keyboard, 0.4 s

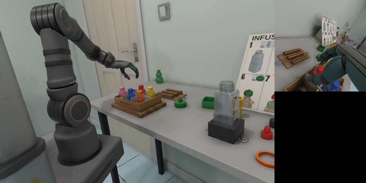R -46 178 833, 39 89 24, 83 -23 -50, 40, tips 13 13 105, 17 65 105, 4 66 105. Base. Camera 314, -4 29 95, 99 13 0

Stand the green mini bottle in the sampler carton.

> a2 f1 w2 x1 B 33 69 0.2
